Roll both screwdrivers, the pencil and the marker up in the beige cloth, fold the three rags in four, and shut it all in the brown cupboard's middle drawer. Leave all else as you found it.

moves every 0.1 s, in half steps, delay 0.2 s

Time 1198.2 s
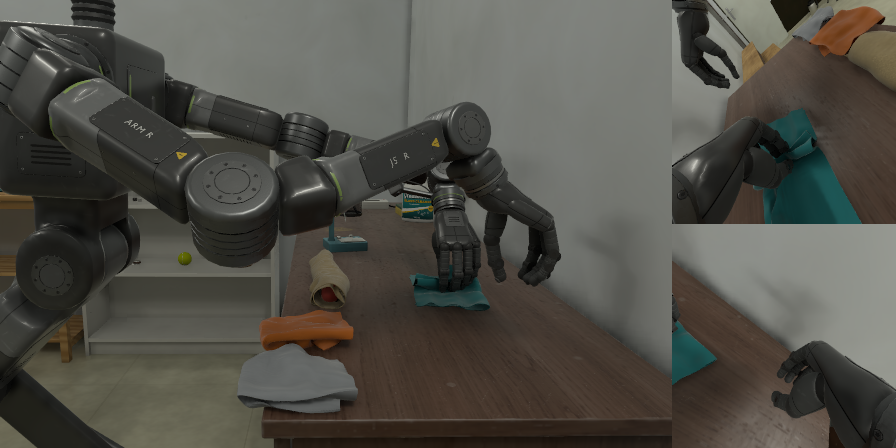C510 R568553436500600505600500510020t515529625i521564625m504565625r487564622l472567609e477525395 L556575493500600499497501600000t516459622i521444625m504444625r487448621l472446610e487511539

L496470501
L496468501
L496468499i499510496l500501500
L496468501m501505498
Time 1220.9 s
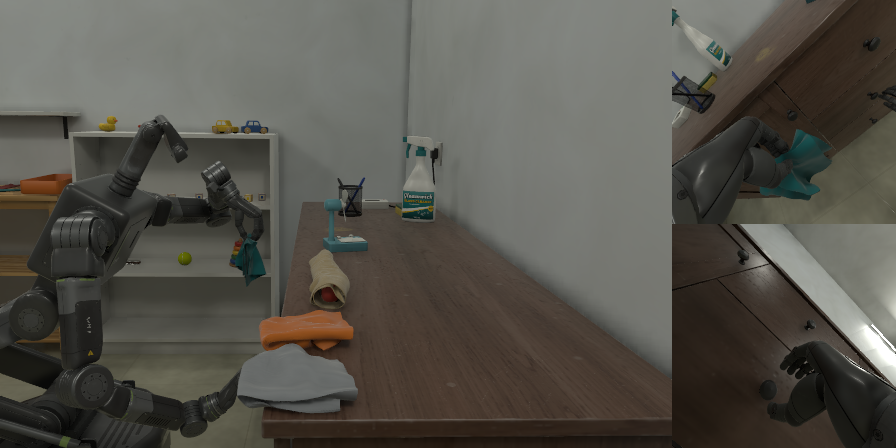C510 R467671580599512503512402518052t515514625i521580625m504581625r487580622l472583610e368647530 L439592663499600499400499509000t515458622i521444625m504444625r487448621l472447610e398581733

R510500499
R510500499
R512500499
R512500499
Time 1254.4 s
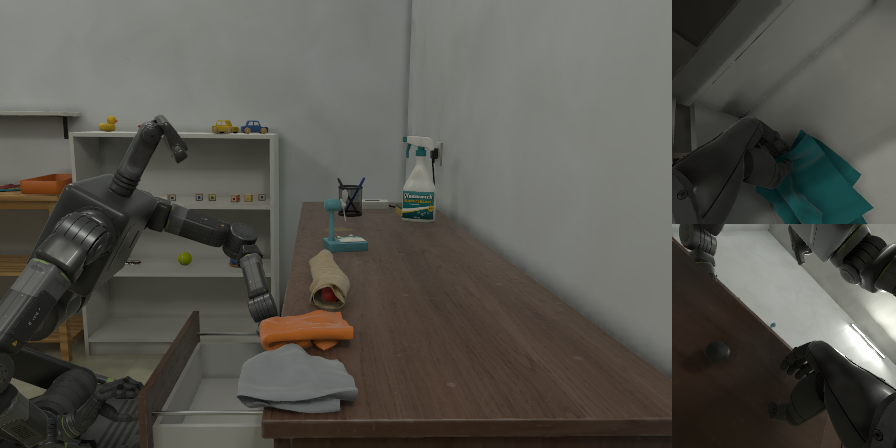C510 R389669551599514503513402514050t515515624i521579625m504580625r487579622l473582609e330624501 L467686615473596500404473501000t515458622i521444625m504444625r487449621l472447610e428598681

L508498500499514496500
L508498500499514496500
L508500500499514496500
L506500500499514496500
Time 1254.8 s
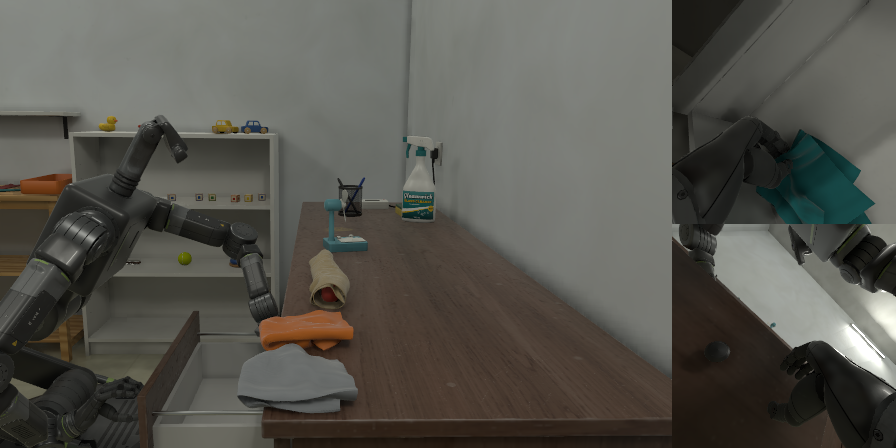C510 R389669551599514503513402514050t515515624i521579625m504580625r487579622l473582609e330624501 L468686615475597502404475509000t515458622i521444625m504444625r487449621l472447610e428597682

L506498500499514496500
L506498500499512496500
L508498500499512496500
L506498498499510496500
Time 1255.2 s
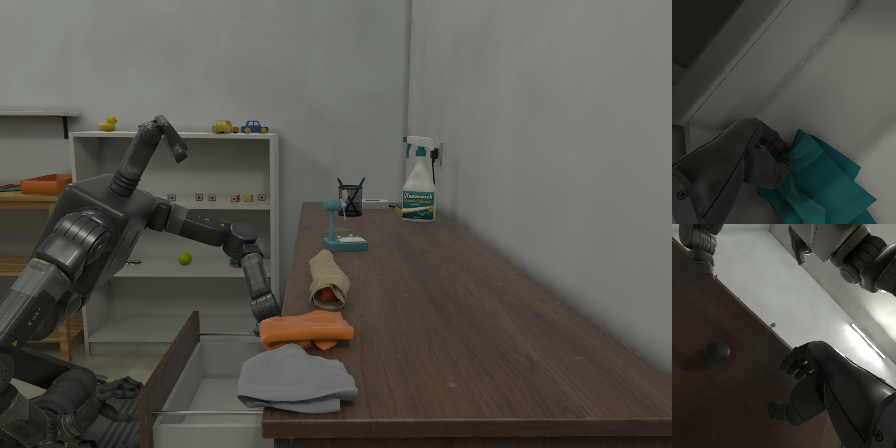C510 R389669551599514503513402514050t515515624i521579625m504580625r487579622l473582609e330624501 L470686615477597504404477518000t515458622i521444625m504444625r487449621l472447610e428597682

L504498499499508498500
hold
L500498500500502500500
hold
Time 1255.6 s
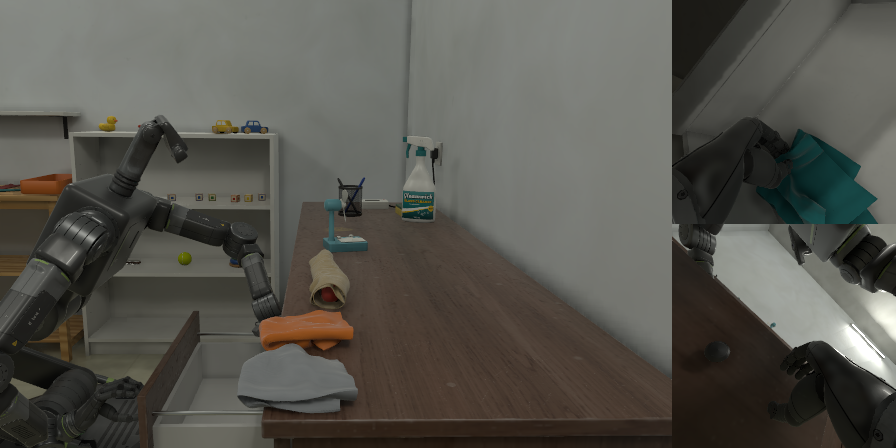C510 R389669551599514503513402514050t515515624i521579625m504580625r487579622l473582609e330624501 L471686614479598505405479524000t515458622i521444625m504444625r487449621l472447610e428597682

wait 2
Lt502488495i500509496m500504498r500499500l500498500
Lt501498499i500501499m500499500r500493501l500494500
Lt500509501i500494500m500493500r501492500l500491500
Lt500513502i500491500m500491500r501488500l500489500
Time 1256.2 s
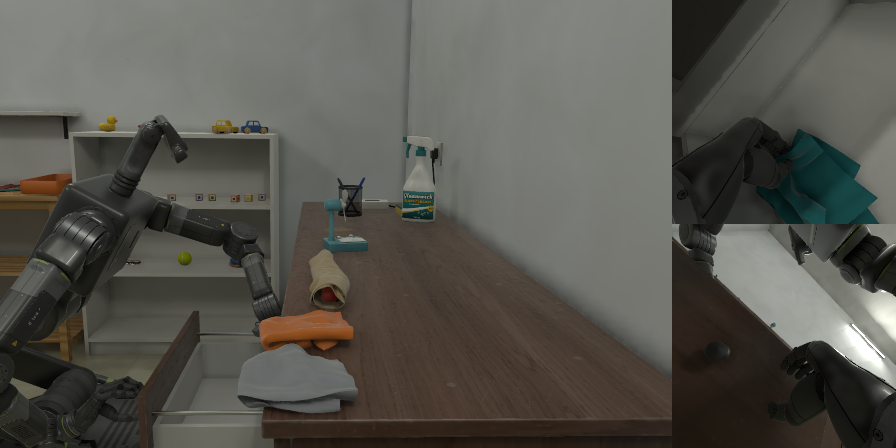C510 R389669551599514503513402514050t515515624i521579625m504580625r487579622l473582609e330624501 L471686614479598505405479524000t515458622i521444625m504443625r487447621l472445609e428597682

Lt499515502i500491500r500491500l500491500
Lt500508501i500495500r500493500l500494500
Lt500502500
Lr500499500
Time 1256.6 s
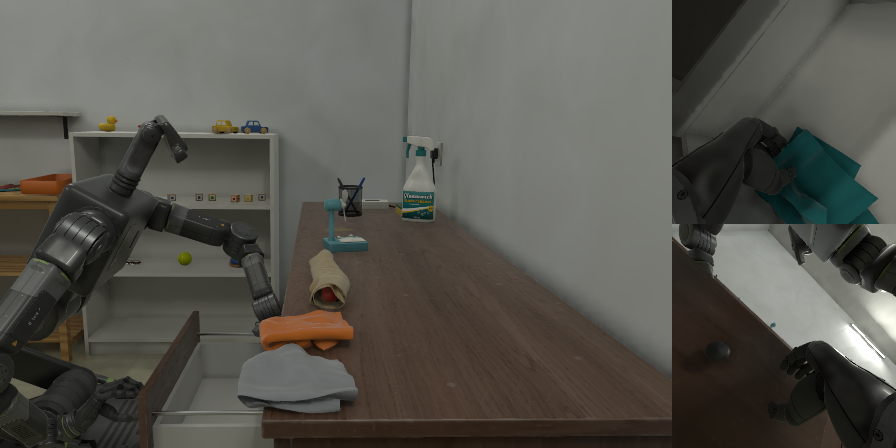C510 R389669551599514503513402514050t515515624i521579625m504580625r487579622l473582609e330624501 L471686614479598505405479524023t515472624i521434625m504434625r488435622l472433610e428597682

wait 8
L502498501499500498500
L506498500498500494500
L510498499497500490500
L513496496496500487500
L519496494498500484500e499502496
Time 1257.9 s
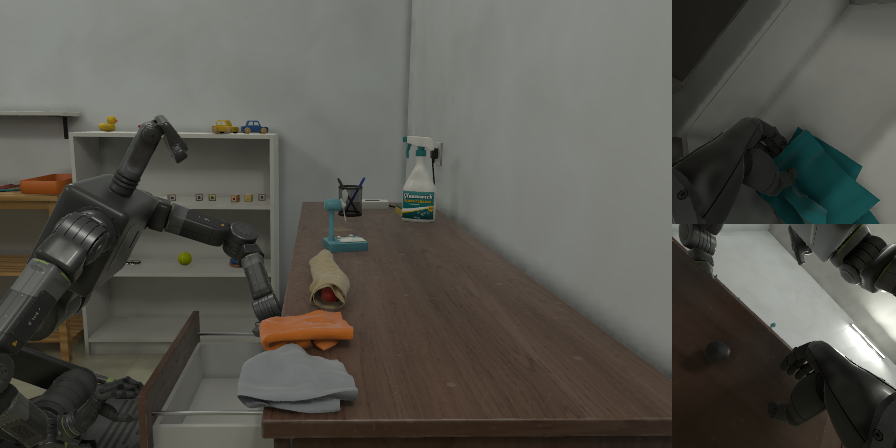C510 R389669551599514503513402514050t515515624i521579625m504580625r487579622l473582609e330624501 L472686614481598504405481524022t515472624i521434625m504434625r488434622l472433610e428597683

L522496496497500482500e499504496
L520492496497500482500e498504501
L513486496496500485500e497504505
L508478498497498488500
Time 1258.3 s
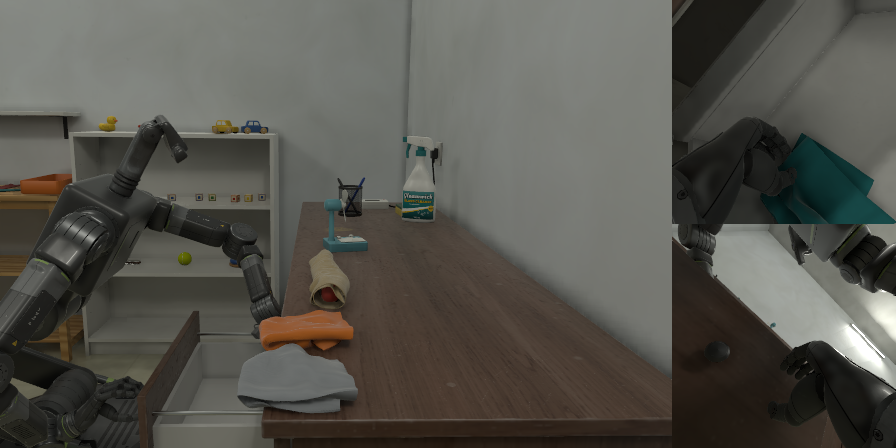C510 R389669551599514503513402514050t515515624i521579625m504580625r487579622l473582609e330624501 L477686613493600502403493525022t515472624i521434625m504434625r488434622l472433610e428598682

L502472499498498492500
L496472501498496494500
L492472500499496496500
L486474502499494498500
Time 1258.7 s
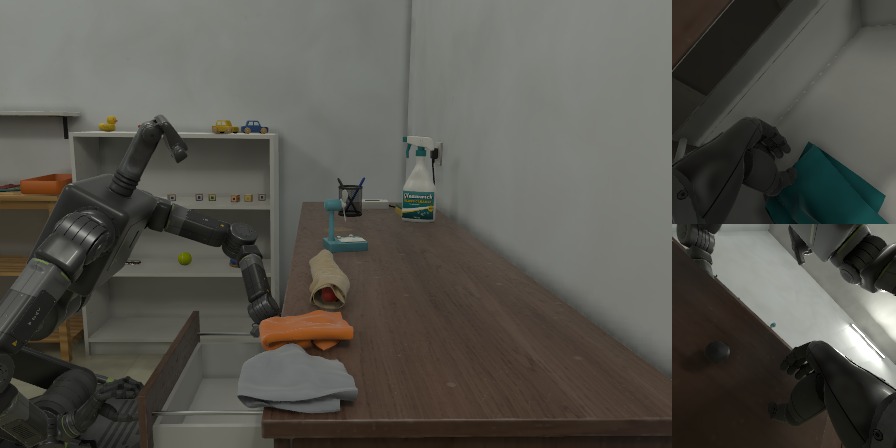C510 R389669551599514503513402514050t515515624i521579625m504580625r487579622l473582609e330624501 L478682613499600501403499524022t515472624i521434625m504434625r488434622l472433610e428597684

L482476501500494500500
L475482501501494502500
L473486499501496504500
L473486499499494504500
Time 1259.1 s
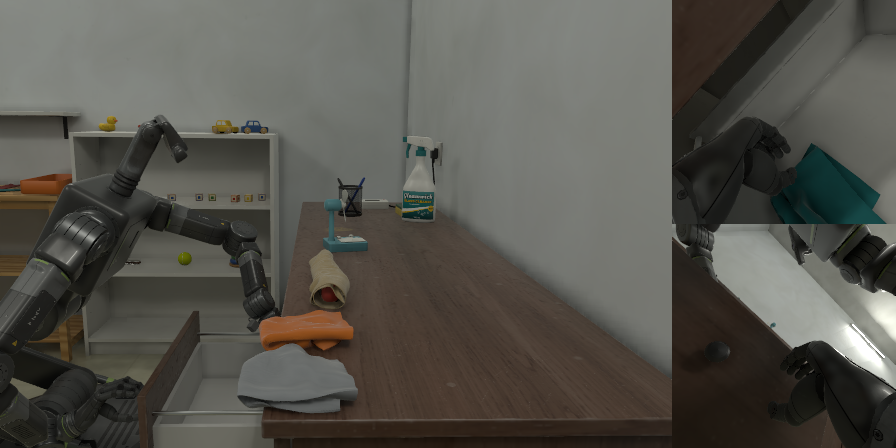C510 R389669551599514503513402514050t515515624i521579625m504580625r487579622l473582609e330624501 L475678613500600500402500520022t515472624i521434625m504434625r488434622l472433610e428596686

L473486499e501492504
L471486500501494502500
L471486500501494502500
L471486500501494504500
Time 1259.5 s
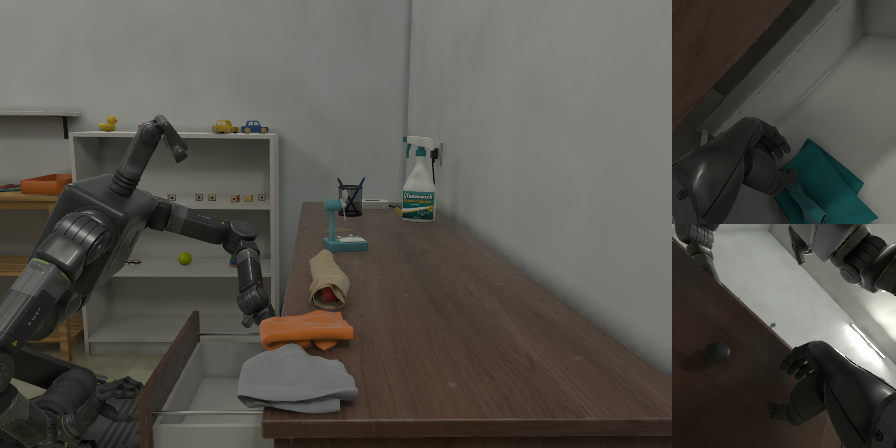C510 R389669551599514503513402514050t515515624i521579625m504580625r487579622l473582609e330624501 L470676612498600500401498517022t515472624i521434625m504434625r488434622l472433610e428595687

L471486500501494504500
L471486500501494504500
L471488500501494502500
L471488502501496502500
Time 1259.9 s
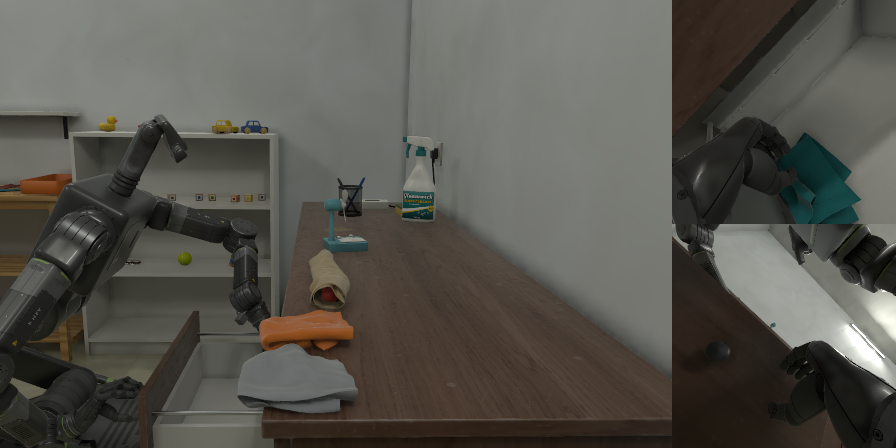C510 R389669551599514503513402514050t515515624i521579625m504580625r487579622l473582609e330624501 L465673612496600501401496512022t515472624i521434625m504434625r488434622l472433610e427595688

L473486501501494502500
L478480502499494504500e504490501
L480478502499494504500
L485474504499494504500
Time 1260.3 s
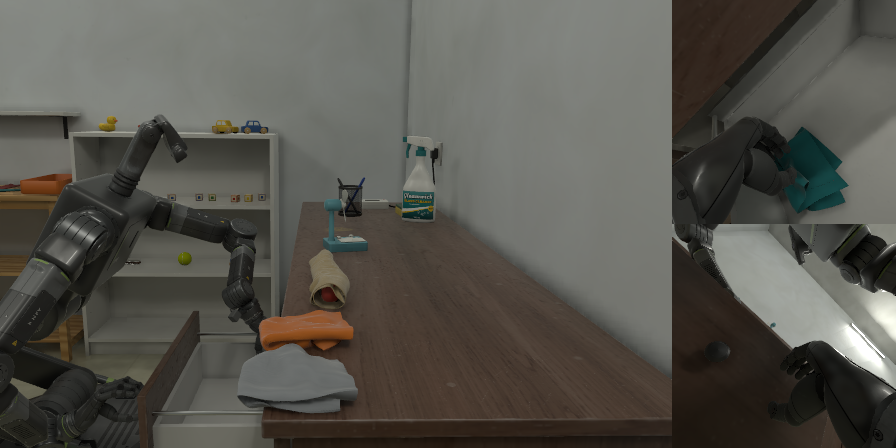C510 R389669551599514503513402514050t515515624i521579625m504580625r487579622l473582609e330624501 L459671612494600501401494508022t515472624i521434625m504434625r488434622l472433610e427595689

L485472504501494504500
L488470503501494504500
L488470503500494506500
L488470503500492506500
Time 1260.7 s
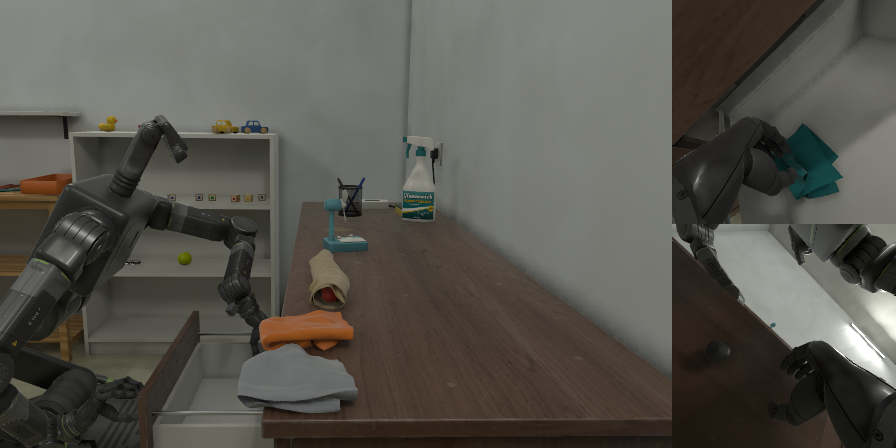C510 R389669551599514503513402514050t515515624i521579625m504580625r487579622l473582609e330624501 L457666613491600501400491505022t515472624i521434625m504434625r488434622l472433610e428592690

L488470503499494504500
L489474505501494504500
L491476505501494504500e504484501
L493482504
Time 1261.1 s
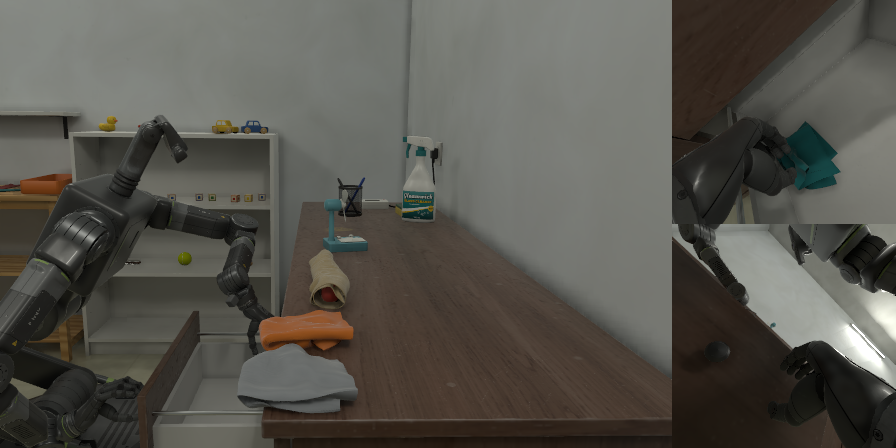C510 R389669551599514503513402514050t515515624i521579625m504580625r487579622l473582609e330624501 L454661613488599500401488500022t515472624i521434625m504434625r488434622l472433610e428590691

L496488501
hold
hold
L498496501
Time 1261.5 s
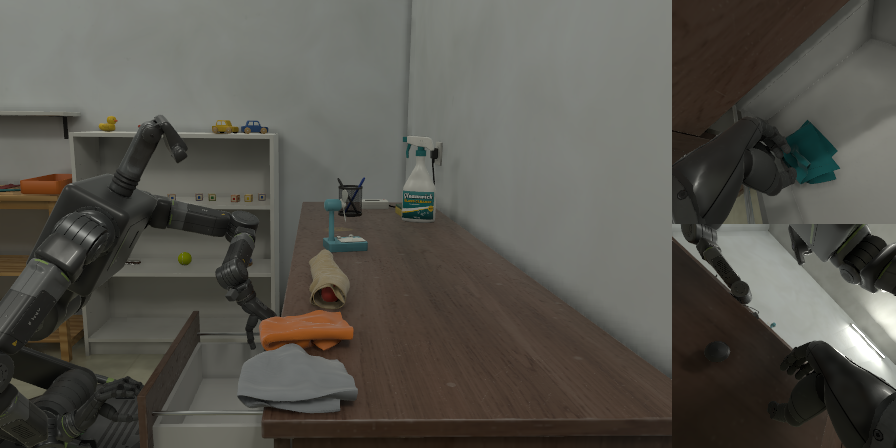C510 R389669551599514503513402514050t515515624i521579625m504580625r487579622l473582609e330624501 L453658614486599500401486498022t515472624i521434625m504434625r488434622l472433610e429589691

hold
hold
L499492502
L497484503
L495470504
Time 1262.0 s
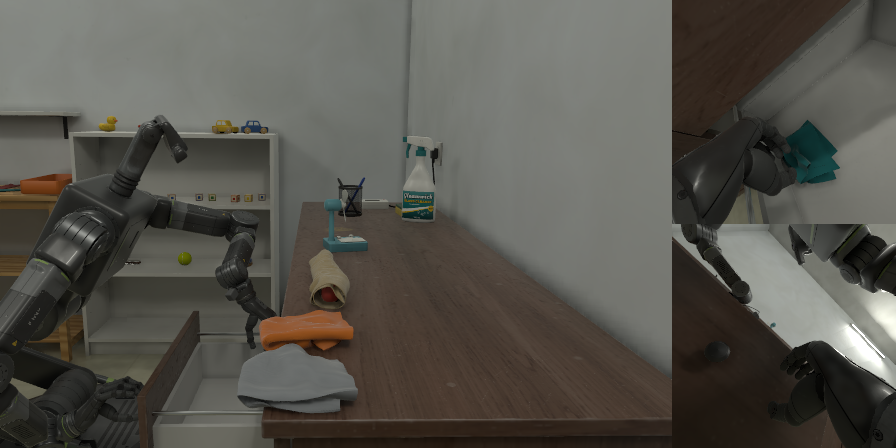C510 R389669551599514503513402514050t515515624i521579625m504580625r487579622l473582609e330624501 L453658614486599500401486498022t515472624i521434625m504434625r488434622l472433610e429588691

L493460504
L491448507498498501500
L488442508e501468512
L488436510e501462512
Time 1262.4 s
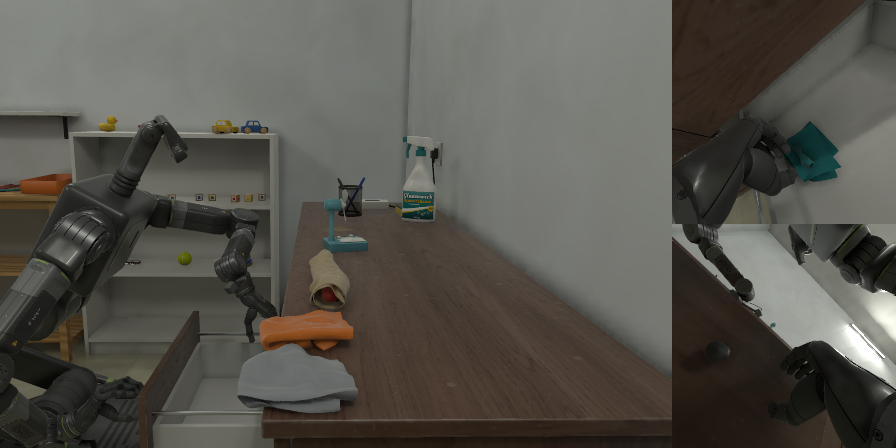C510 R389669551599514503513402514050t515515624i521579625m504580625r487579622l473582609e330624501 L452650615486599499401486497022t515472624i521434625m504434625r488434622l472433610e429585692

L488438510e501462512
L489442513
L491446519
L492454531
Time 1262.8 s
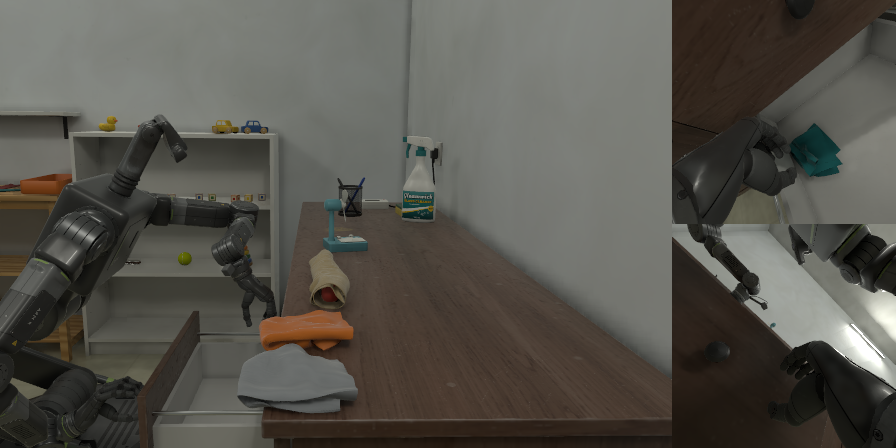C510 R389669551599514503513402514050t515515624i521579625m504580625r487579622l473582609e330624501 L450639617486599499401486497022t515472624i521434625m504434625r488434622l472433610e429578695

L492462546499500498500
L493470554
L495474555
L496474557501500498500e470478554
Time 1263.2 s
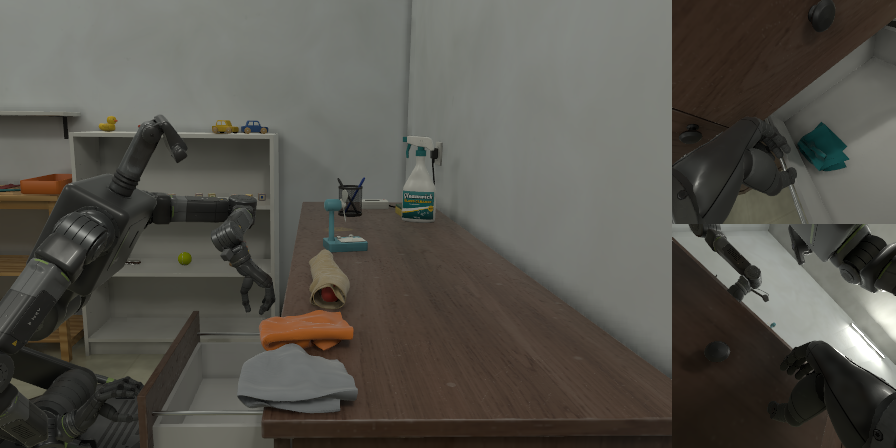C510 R389669551599514503513402514050t515515624i521579625m504580625r487579622l473582609e330624501 L449632625487599499401487497022t515472624i521434625m504434625r488434622l472433610e426574703

L494474558
L494472558
L496474557499500498500
L496476553
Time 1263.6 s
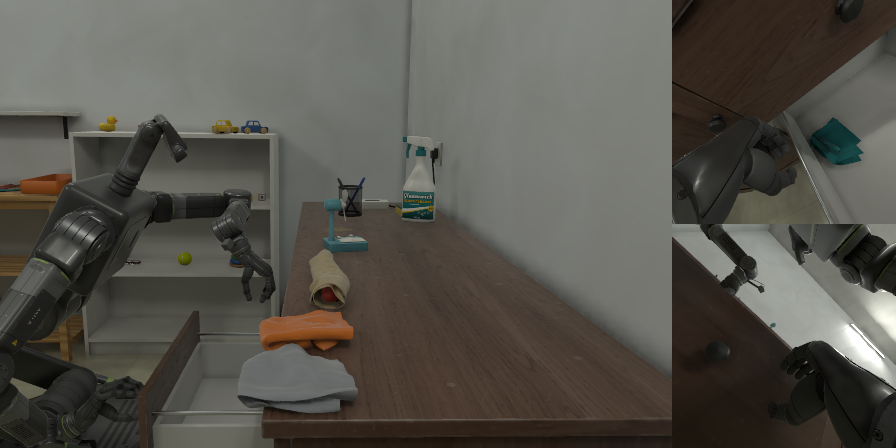C510 R389669551599514503513402514050t515515624i521579625m504580625r487579622l473582609e330624501 L448628635488599500401488497022t515472624i521434625m504434625r488434622l472433610e419571713

L494480545
L495484533
L498488521
L499492511
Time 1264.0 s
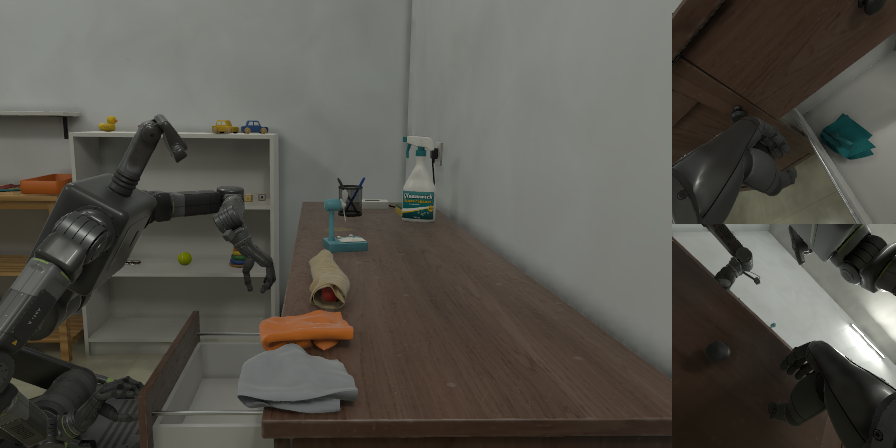C510 R389669551599514503513402514050t515515624i521579625m504580625r487579622l473582609e330624501 L447624644489599499401489497022t515472624i521434625m504434625r488434622l472433610e413569722

hold
hold
hold
B500497500
B499487499
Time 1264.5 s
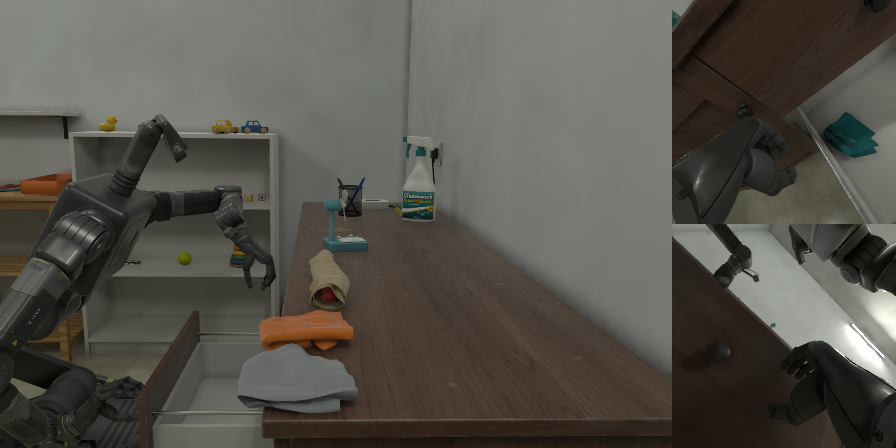C510 R389669551599514503513402514050t515515624i521579625m504580625r487579622l473582609e330624501 L447623645489599499401489497022t515472624i521434625m504434625r488434622l472433610e411569723

B499473498
B498459497
B497448497
B497440496
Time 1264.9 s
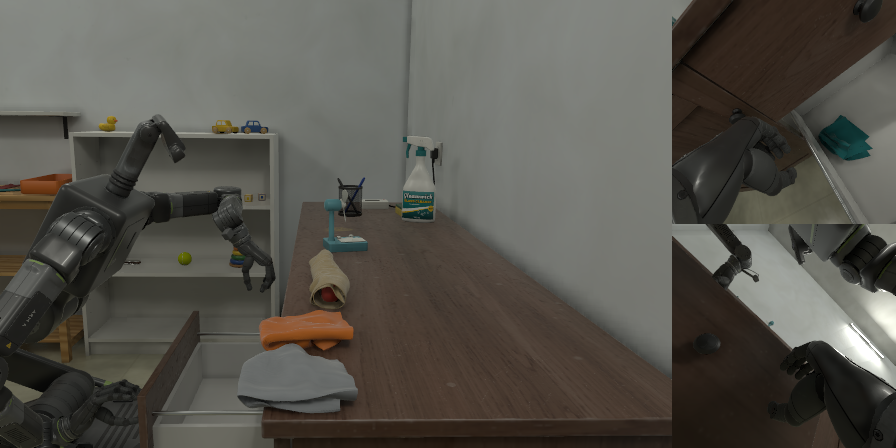C510 R389668541599514502513402514050t515515624i521579625m504580625r487579622l473582609e329624491 L448623635489599499401489498022t515472624i521434625m504434625r488434622l472433610e412569712

B497437496
B497439496
B497444496
B498452497
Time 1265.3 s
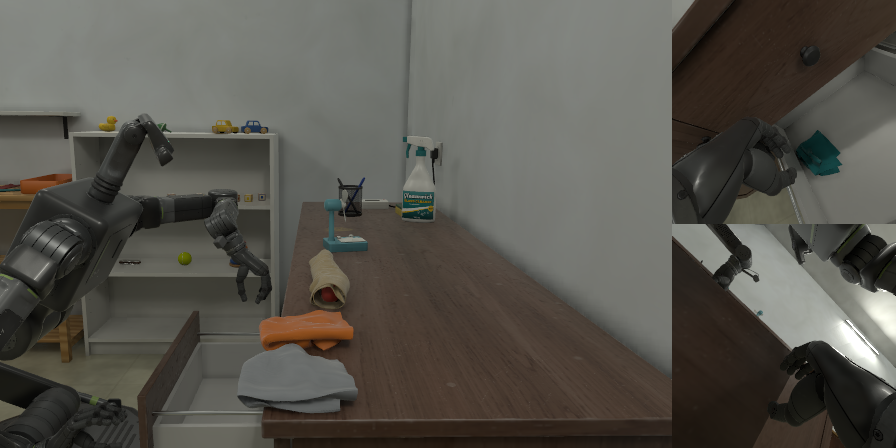C510 R388669511599514501514402514050t515515624i521579625m504580625r487579622l473582609e328624465 L448623604489599500401489499022t515472624i521434625m504434625r488434622l472433610e413569685

B498463497
B499476498
R499496502500500500500 B499490499
hold
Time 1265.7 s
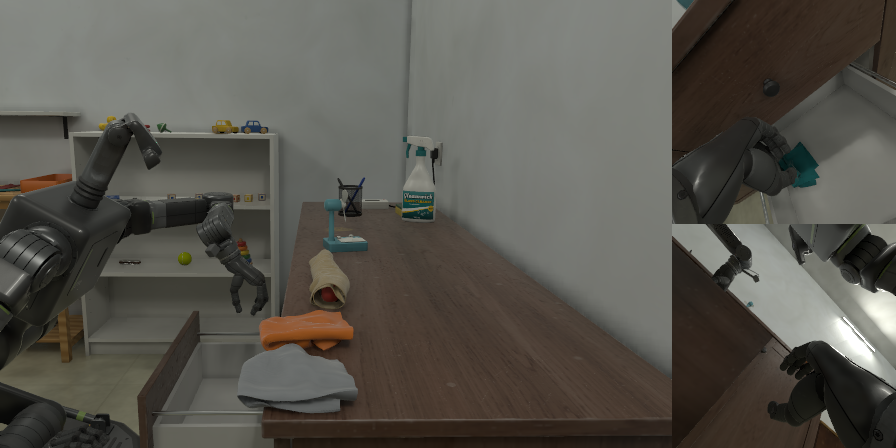C510 R387669497599514500514402514050t515515624i521579625m504580625r487579622l473582609e327624448 L448623589489599500401489500022t515472624i521434625m504434625r488434622l472433610e414569668

hold
hold
hold
hold
